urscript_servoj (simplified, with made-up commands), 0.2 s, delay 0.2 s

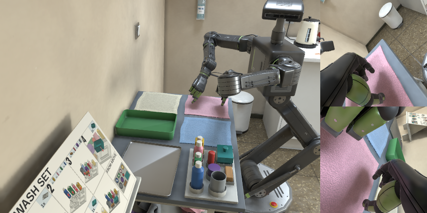R joints 84 51 -107 130 38 -44 14, 412 -92 44, 44 -10 -89, 22 97 0, 34, tips 15 13 124, 15 80 125, 6 44 74, -10 40 66, -21 39 60. L joints 90 23 -110 134 52 -42 19, 249 -51 49, 20 -5 -98, 23 97 -1, 34, tips 15 -13 125, 15 -80 125, 6 -44 75, -10 -40 66, -21 -39 59. Torso joints 369. Base. Camera 690 1441 818, -5 -88 -47, -100 5 1
right: servoj([1.4740, 0.8895, -1.8599, 2.2658, 0.6629, -0.7637, 0.2455])
right: rq_move(165)
right: set_thumb([0.015, 0.013, 0.124])
right: set_index([0.015, 0.080, 0.125])
right: set_middle([0.006, 0.044, 0.074])
right: set_ring([-0.010, 0.040, 0.066])
right: set_little([-0.021, 0.039, 0.060])
left: servoj([1.5711, 0.4011, -1.9228, 2.3415, 0.9106, -0.7322, 0.3280])
left: rq_move(165)
left: set_thumb([0.015, -0.013, 0.125])
left: set_index([0.015, -0.080, 0.125])
left: set_middle([0.006, -0.044, 0.075])
left: set_ring([-0.010, -0.040, 0.066])
left: set_little([-0.021, -0.039, 0.059])
set_torso([0.369])
set_base([0.000, 0.000, 0.0000])

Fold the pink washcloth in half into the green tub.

right: servoj([1.4568, 0.8863, -1.8611, 2.2566, 0.6440, -0.7580, 0.2487])
right: set_middle([0.006, 0.044, 0.075])
left: servoj([1.5405, 0.4056, -1.9321, 2.3304, 0.8752, -0.7217, 0.3254])
left: rq_move(166)
left: set_thumb([0.015, -0.013, 0.124])
left: set_ring([-0.010, -0.040, 0.065])
set_base([0.000, 0.000, 0.0001])
